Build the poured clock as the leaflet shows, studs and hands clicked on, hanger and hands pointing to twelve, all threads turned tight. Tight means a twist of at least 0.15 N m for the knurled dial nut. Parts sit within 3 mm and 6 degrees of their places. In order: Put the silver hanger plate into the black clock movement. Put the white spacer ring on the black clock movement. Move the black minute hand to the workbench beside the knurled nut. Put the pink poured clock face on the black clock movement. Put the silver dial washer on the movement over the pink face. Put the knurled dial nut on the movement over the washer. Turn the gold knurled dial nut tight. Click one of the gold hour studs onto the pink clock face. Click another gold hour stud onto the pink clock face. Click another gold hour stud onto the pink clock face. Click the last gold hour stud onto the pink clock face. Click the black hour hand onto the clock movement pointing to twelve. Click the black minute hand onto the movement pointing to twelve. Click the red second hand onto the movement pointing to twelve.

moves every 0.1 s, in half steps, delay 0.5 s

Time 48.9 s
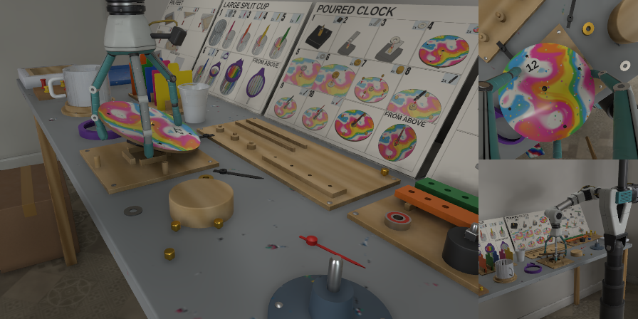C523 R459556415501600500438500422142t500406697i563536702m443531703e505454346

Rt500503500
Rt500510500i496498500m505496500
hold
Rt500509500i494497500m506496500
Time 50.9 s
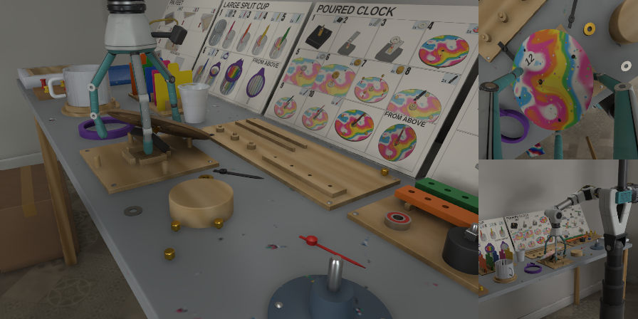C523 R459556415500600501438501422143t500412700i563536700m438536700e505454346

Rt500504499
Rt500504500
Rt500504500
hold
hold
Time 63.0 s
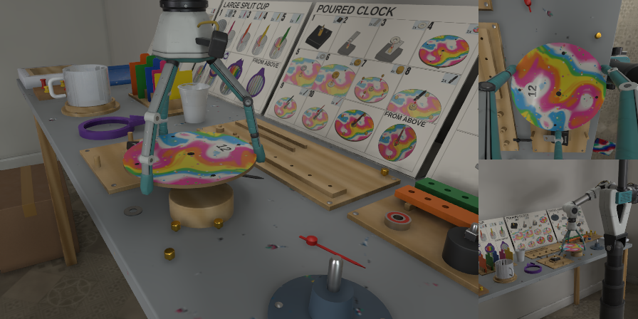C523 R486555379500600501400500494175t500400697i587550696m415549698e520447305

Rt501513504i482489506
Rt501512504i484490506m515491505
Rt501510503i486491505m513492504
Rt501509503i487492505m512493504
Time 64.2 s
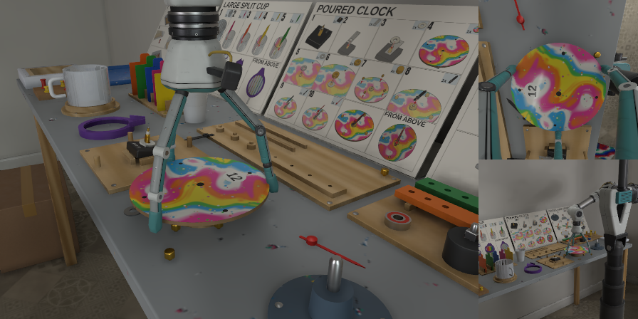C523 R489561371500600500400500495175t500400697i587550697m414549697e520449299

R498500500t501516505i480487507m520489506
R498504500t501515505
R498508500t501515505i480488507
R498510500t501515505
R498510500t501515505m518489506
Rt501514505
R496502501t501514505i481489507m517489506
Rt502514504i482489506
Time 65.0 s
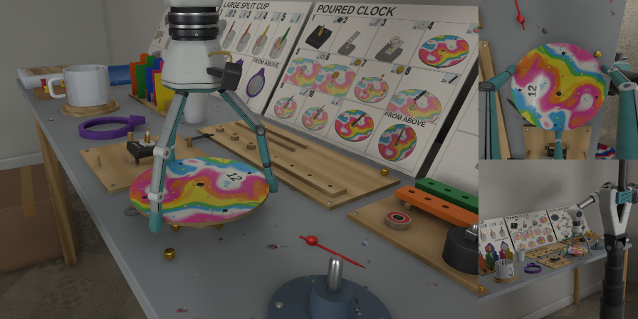C523 R489562371500600500400500494175t500400697i587550697m415550698e520450299

R498498500t502512504i484490506m514491505
Rt502512504i484491506m513492505
Rt502512504
Rt502512504m514492505
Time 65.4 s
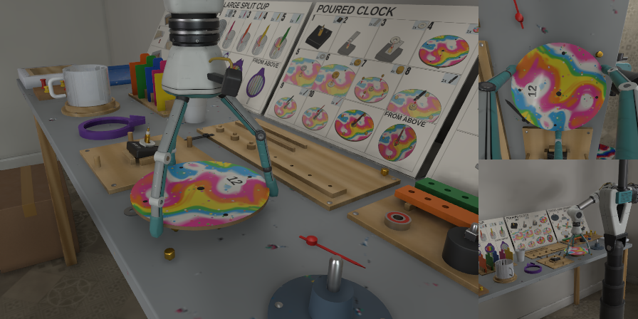C523 R489563371500600499400500494175t500400697i587550697m415549698e520451299

R496498501t502511504
Rt502511504
Rt501509503i488492504m512493504
Rt501504501i495497502m504497502
Rt500500499i500501500m499500500
Rt500499499i501501499m499501499
Rt500498499i501501499m499501499
Rt500498499i502501498m498501498
Rt500495497i504502497m495503496
Rt500492494i507504494m491505493
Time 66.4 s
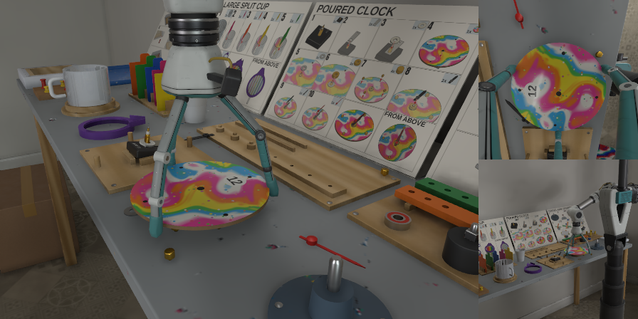C523 R489563371500600499400500494175t500399696i588551696m413550697e520451299

Rt500493495i506503495
Ri504502497
Rt500498500i502501499
Rt500499500
hold
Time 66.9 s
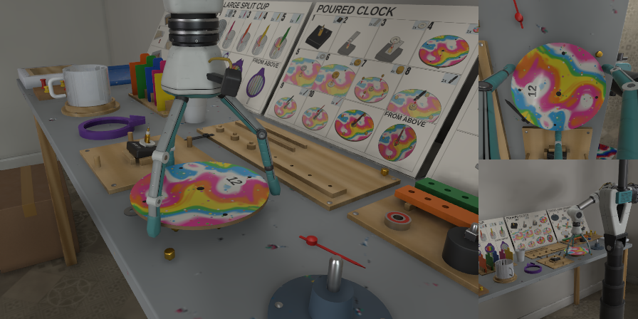C523 R489563371500600500400500494175t500395694i591553694m410552695e520451299

hold
R493480505
R487464510
R475456522502500500500
R465460534
R462470537
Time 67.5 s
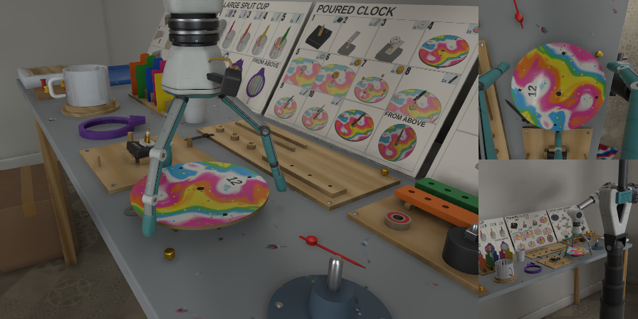C523 R489563371500600500400500495175t500388689i597556689m403556689e520451299

R463480536
R474488525
hold
hold
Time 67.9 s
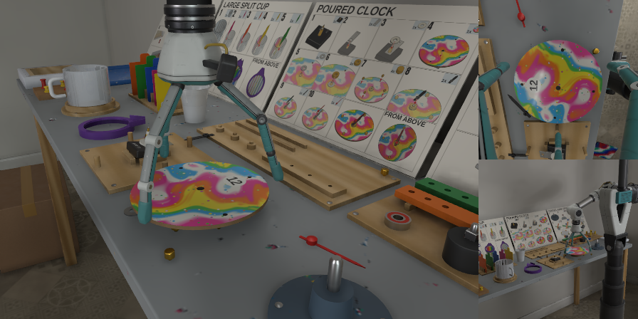C523 R488558373500600500400500495175t500388689i597556689m403556689e520449300

hold
hold
Rt500509506i496497503m504498503
Rt500550521i473486516m526484516
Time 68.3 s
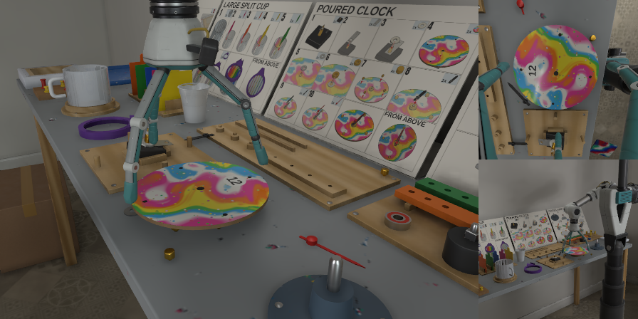C523 R483555378500600500400500495175t500388689i597556689m403556689e520448305

Rt500594523i436468524m561464524
Rt500624503i420460519m577455519
R496500501t500633466i427463505m571458504
Rt500592457i461480499m538478499
Rt500539475i476485497m516490498
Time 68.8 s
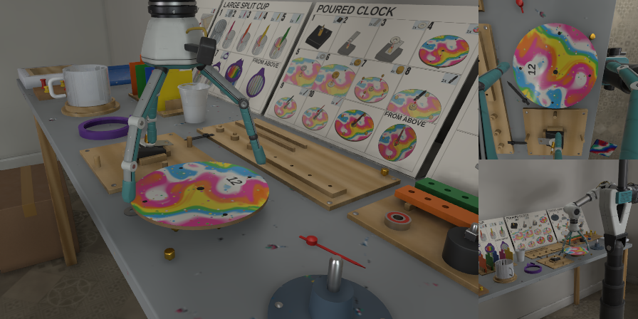C523 R482555378500600500400500495175t500396694i594554691m406554692e520448306

Rt500503497i495492498m502498499
Rt500484511i492489489m500500491
Rt500455521i504495467m500501468
Rt500440520i513500444m488511444
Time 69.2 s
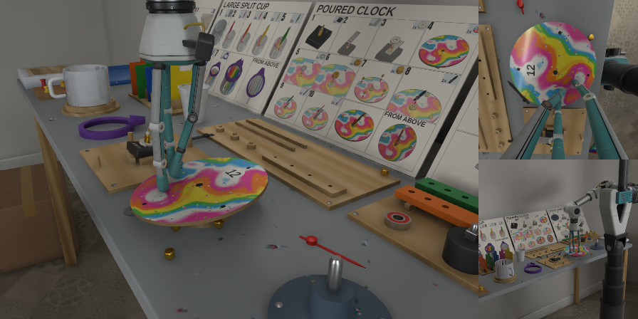C523 R482554378500600500400500494044t500557690i510517715m492504713e520448306

Rt500451511i516502452m488512449
Ri511503469m487511477
Rt500482505i503502487m498505492
Rt500492501i502501494m496503496
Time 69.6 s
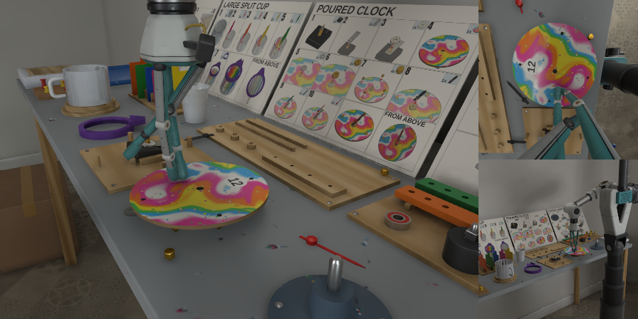C523 R482555378500600500400500495039t500564684i496507707m501494705e520448306

hold
R487494508502492500500
R472486525508474499500
R452482542515448493500e498488525
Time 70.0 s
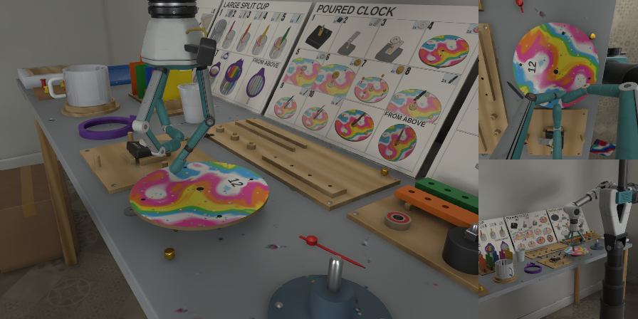C523 R482555378500600500400500495009t500507699i512508649m490505650e520448306

R438484555524420488500e495486533
R431490560531398481500e494482537
R429494560534386474500e492482540
R431496558533380468500e489484544
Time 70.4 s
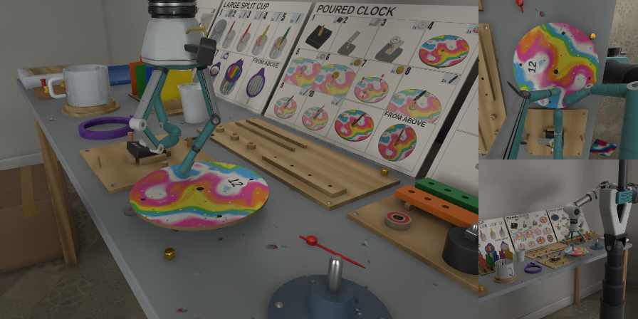C523 R482555379500600501400500493008t500500700i513508646m487507646e520448307

R432498556532380462500e486480551
R430500556531382454500e484484561
R431502558530384448500e478482575
R429504560529388442500e470486588
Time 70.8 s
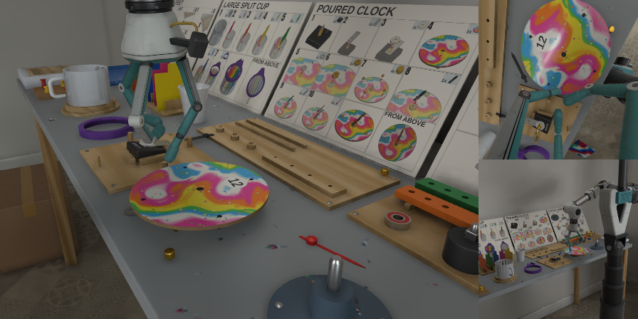C523 R474553388504599514411509454008t500500700i513508646m487508646e519446313

R426504565528392439500
R429510560523410445500e456494601
R438516553517436459500
R458518537510464474500
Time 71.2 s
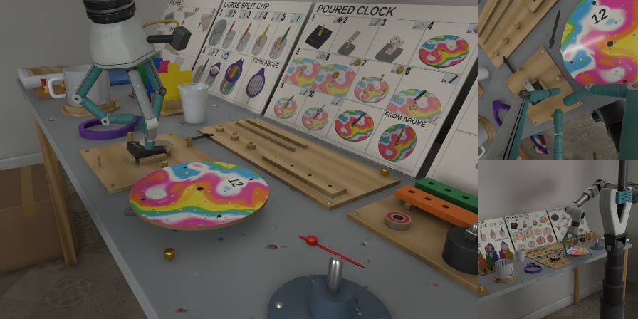C523 R464553398508594534459534415008t500500700i513508646m487508646e516443323

R475512520
R487506508
hold
R496498501500498500500
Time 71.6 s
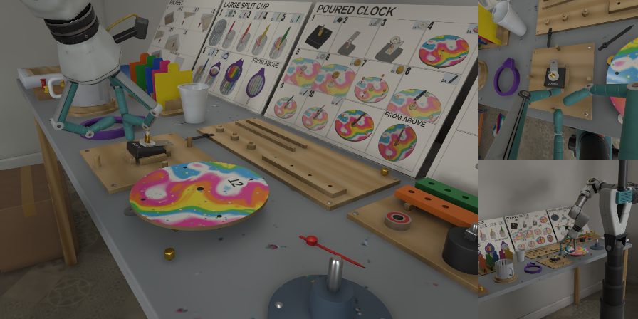C523 R454554408511585552520549415008t500500700i513508646m487508646e509442339

hold
R498498500
hold
hold
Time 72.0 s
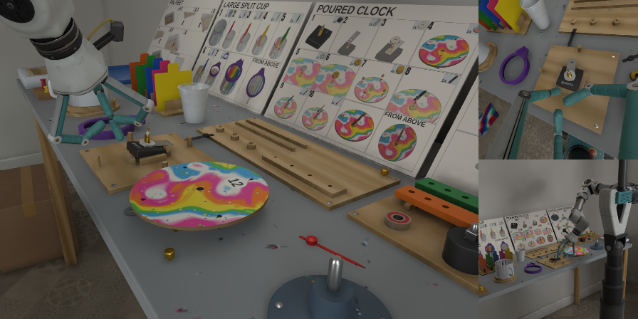C523 R450556412512582556533550420008t500500700i513508646m487508646e507444343

hold
R496508503
R497518505
R497526507
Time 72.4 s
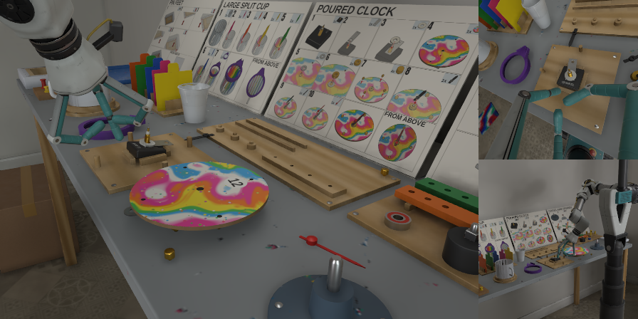C523 R450556412512582556534550420008t500500700i513508646m487508646e507444343

R497526509
R499520506
R501514506
hold
hold
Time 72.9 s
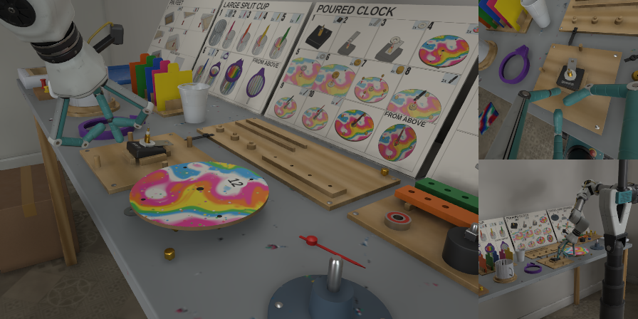C523 R450558413512582556534550420008t500500700i513508646m487508646e507445343

hold
hold
hold
R500500502
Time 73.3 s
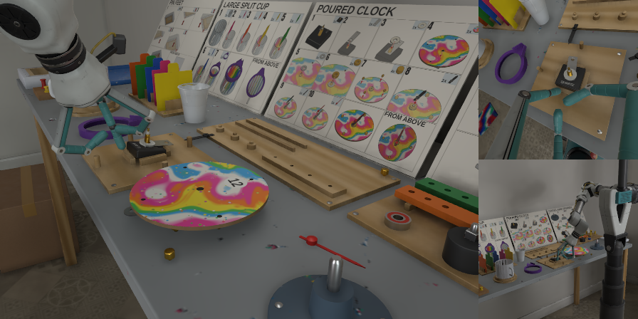C523 R450561414512582556534550420008t500500700i513508646m487508646e507448344

R503502504e498498500
R507502505e500496498
R507502505e500496498
Re500496498
hold
R498498500
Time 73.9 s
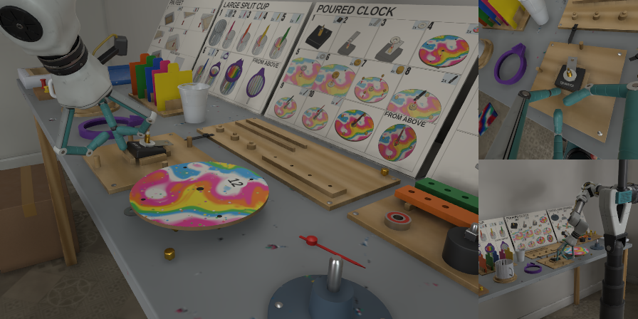C523 R451561414512582556534550420008t500500700i513508646m487508646e507448344

hold
Rt500499499
hold
hold
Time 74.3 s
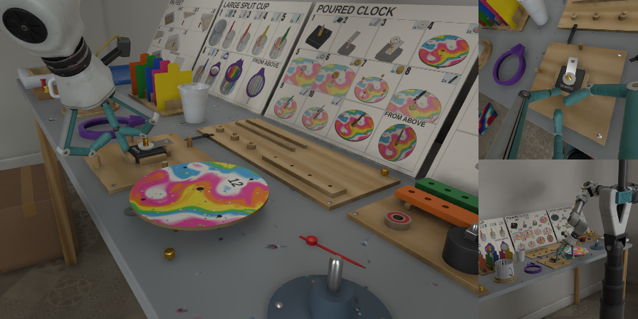C523 R451561414511582556534550420008t500500700i513508646m487508646e507447344

hold
R496496499t500500501
R494494499500502500500
R491486497500504500500
R490478500500510502500
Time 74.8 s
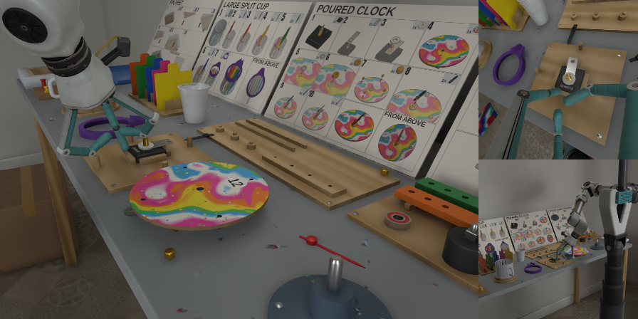C523 R451561414512582556534550420008t500500699i513508646m487508646e507447344

R488468504501522504500
R492460512501534508500
R495458521500542510500
R501458530500546512500e490508514
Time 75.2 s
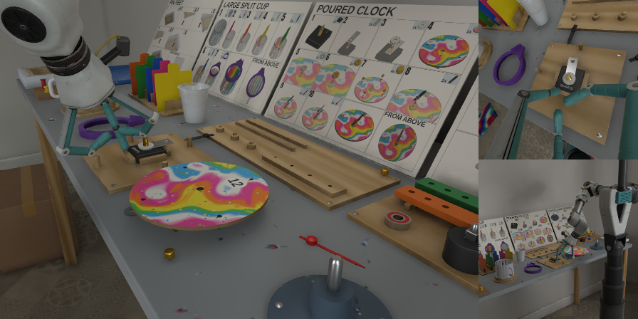C523 R451561414512582556534550420008t500500700i513508646m487508646e507447344

R508464537500548512500e490508516
R517470542502548512500e488508516
R525478542502550512500
R534486543502550512500
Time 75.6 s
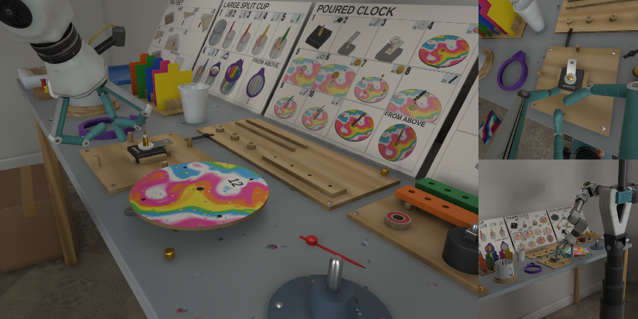C523 R451556415517582554520551416008t500500700i513508646m487508646e506448345

R537494540500550512500
R539500538500548512500
R540508534500544512500
R539516528502540510500
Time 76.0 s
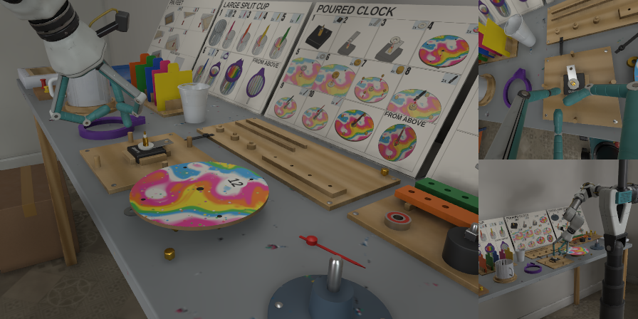C523 R454551421525584549495552415008t500500700i513508646m487508646e504449347

R532526521501532508500
R525532514501522504500
R515532508500514502500e494524503
R509530505e498516500
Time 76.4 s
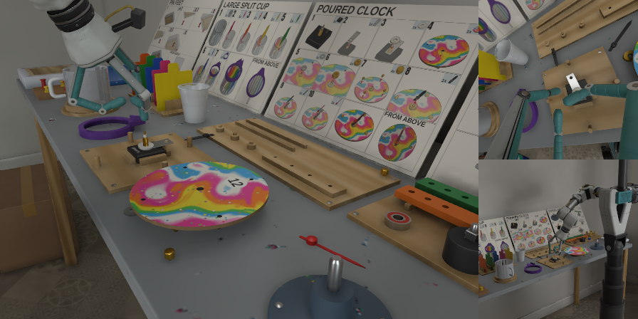C523 R460551426531585542470550419008t500500700i513508646m487508646e504453348

R502520502
hold
hold
hold
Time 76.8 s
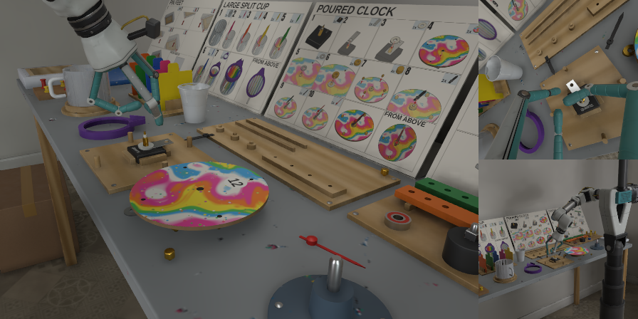C523 R465555428533587538457549424008t500500700i513508646m487508646e503457348

hold
R498506500500498500500
R500512498
R499516496
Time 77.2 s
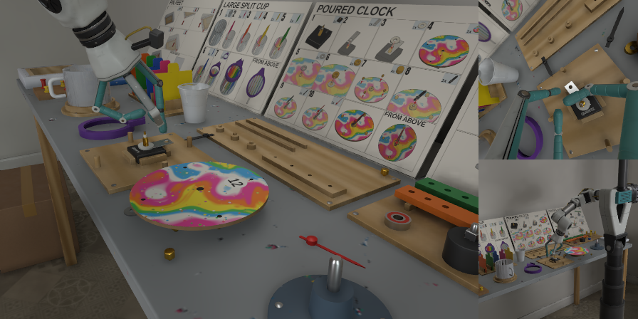C523 R466558429534587537455549425008t500500700i513508646m487508646e502459349

R501514496
R501510496
R503506493
R503502493
R503500493
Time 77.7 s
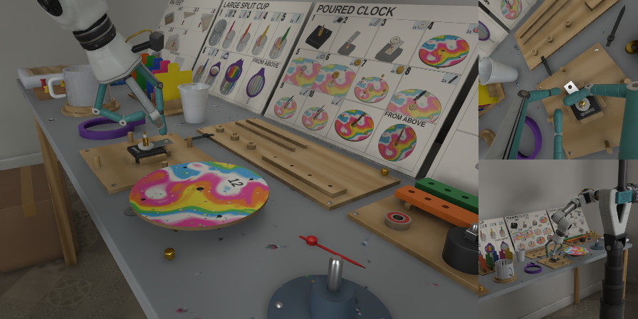C523 R466560428534587537456549425008t500500700i513508646m487508646e502460349

R501498494
R501498494
hold
R499498496
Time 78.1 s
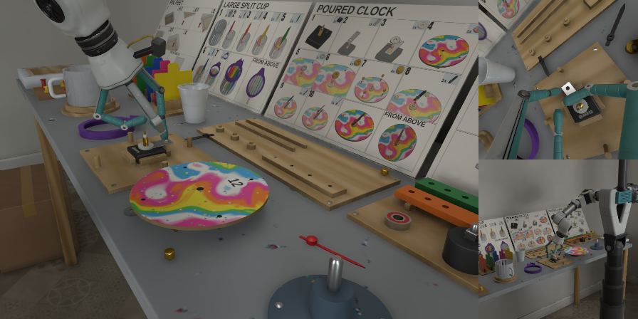C523 R467561427534587537456549425008t500500700i513508646m487508646e503461348

hold
hold
hold
R500498498
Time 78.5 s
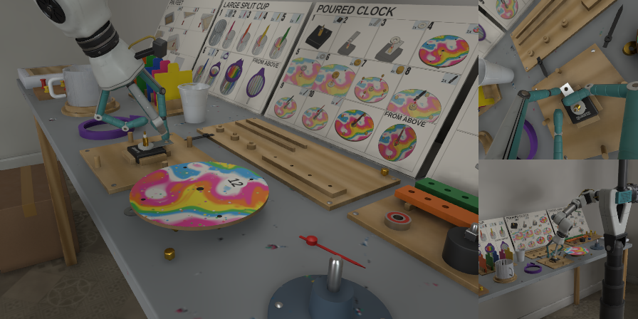C523 R467561426534587537456549425008t500500700i513508646m487508646e504461347

R499500496
hold
R500500498
hold
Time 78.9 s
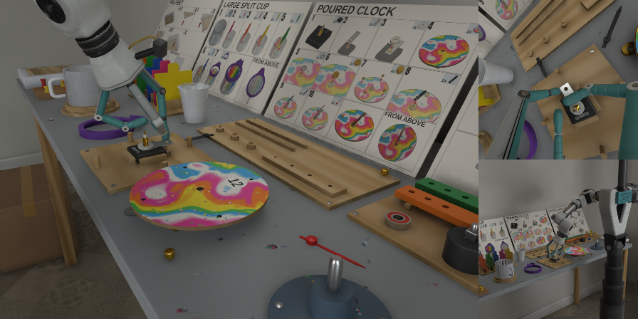C523 R467561426534587537456549425008t500500700i513508646m487508646e504461347

hold
R498498500
hold
R496496503
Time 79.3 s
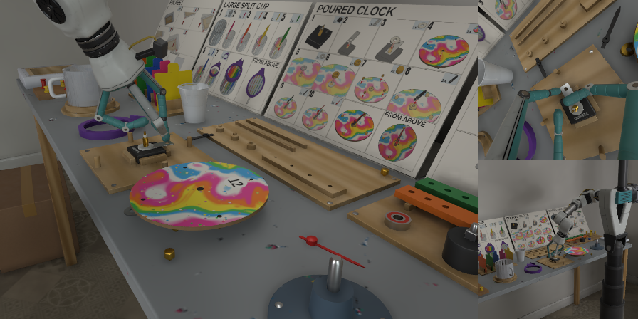C523 R468561426534587537456549425008t500500700i513508646m487508646e504461346

R495494505
R493480507
R495460507
R501428496495500505500e514452488
R511408478489500508500e529434467
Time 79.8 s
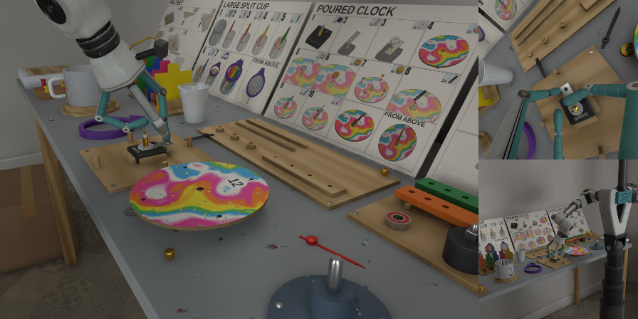C523 R468561426534587537456549425008t500500700i513508646m487508646e504461346

R527416443484500515500e544434434
R541440408479500518500
R553466380475500522500
R559482367473500523500
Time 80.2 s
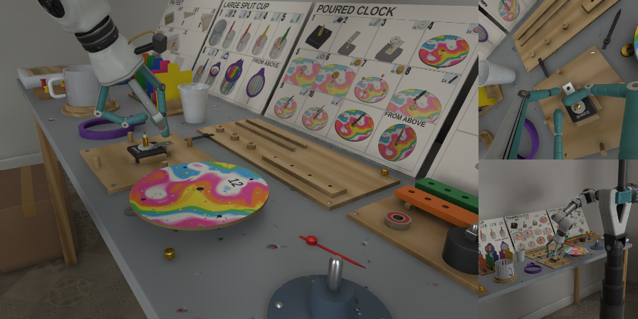C523 R467557426533587537456549425008t500500700i513508646m487508646e504458346

R558490363474500525500
R558494363472500525500e540486360
R558496363472500525500e533488355
R559498365471500523500e523492360
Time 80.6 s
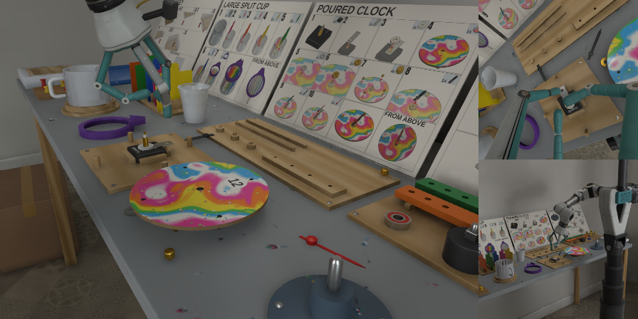C523 R472547415526592528452538421008t500500700i513508646m487508646e512449334

R554510373475500522500e513504372
R546526389479500520500e506514392
R532542422482500515500e503520431
R518550452486500511500
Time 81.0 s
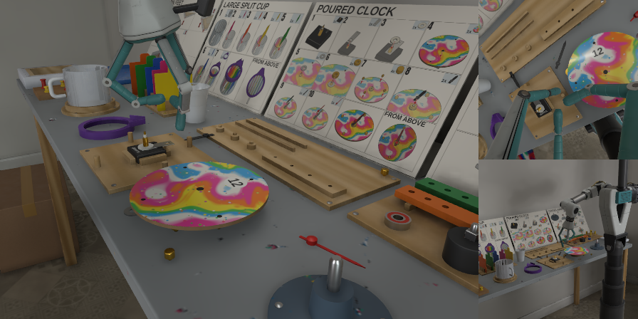C523 R481546393514598515449520417008t500500700i513508646m487508646e519447313

R507538481
R501522494
hold
hold
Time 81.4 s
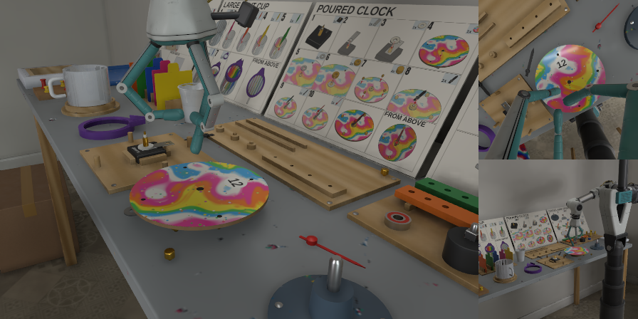C523 R488549374503600504447505415008t500500700i513508646m487508646e520448295

hold
Rt500499500i501500501m499501501
Rt500481505i509504515m491505515
Rt500440505i536520537m464521537
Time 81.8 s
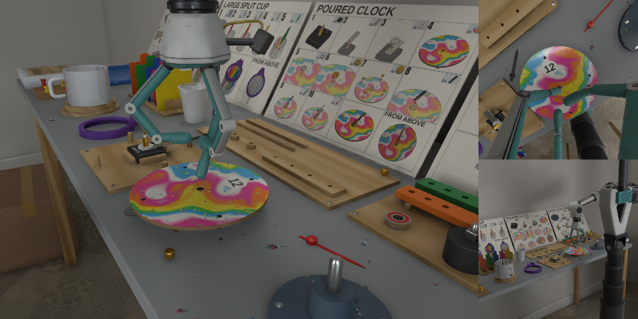C523 R489554371500600500447500415008t500500700i513508646m487508646e520450295

Rt500406493i571541537m430541537
Rt500415483i578545515m422545515
Rt500450483i551530497
Rt500474487i521512493m478512493
hold
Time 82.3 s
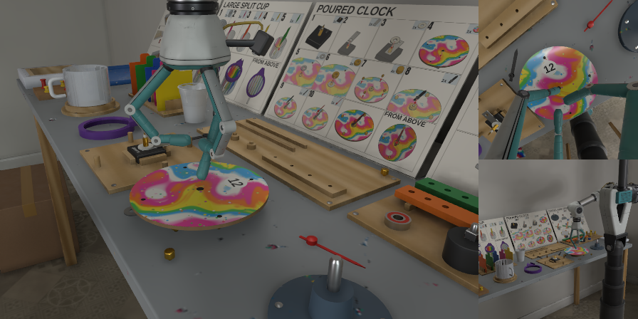C523 R489554371500600500447500415029t500485704i520511658m480512658e520450295

Ri502501499
R498500500t500503500i497498501m503498501
R496508501t500510505i492495506m509495506
R496518501t500502501i497499502m503499502
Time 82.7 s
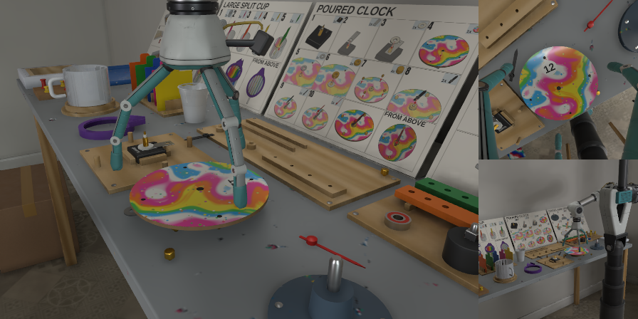C523 R489554371500600500447500415175t500385688i605560683m396560684e520450295

R496528501t500505502i493496503m507496503
R496534501t500503501i497498502m503498502
R496534499t500504502i497498504m504498504
R496530499t500504503i499500502
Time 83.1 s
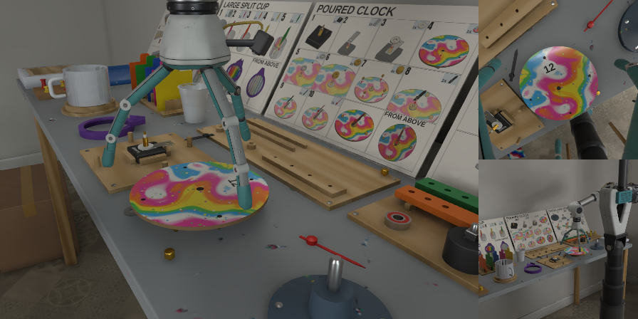C523 R489554371500600500447500415175t500380684i604560684m395560683e520451295

R498522500t500501501i499500500m501500500
R496516501t500507504i489494505m510494505
Rt500501501i499499501m501499501
Rt500503501i497498502m504498502
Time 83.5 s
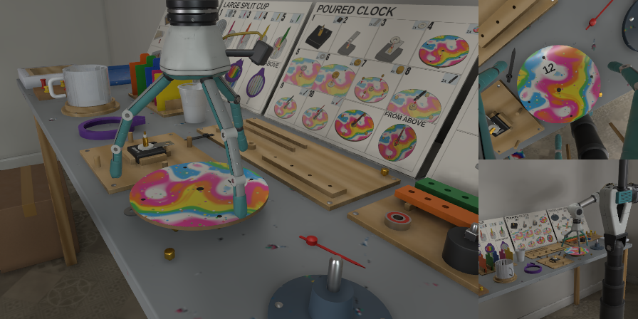C523 R489559371500600500447500415175t500386687i598556688m402557688e520453296

R498500500t500509503i490494504m511494504
Rt500499500i503502499m497502499
hold
Ri507504497m493504497
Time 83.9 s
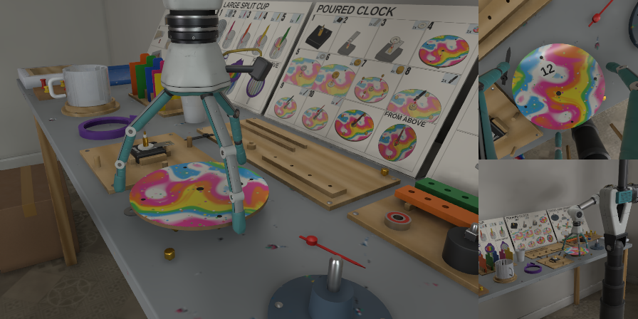C523 R489562371500600500447500415175t500391691i591553692m408553692e520455296

Rt500500501i500500501m501499501
Rt500504503i496498503m504497503
Rt500505503i496497503
Rt500505504i495497504m503498503
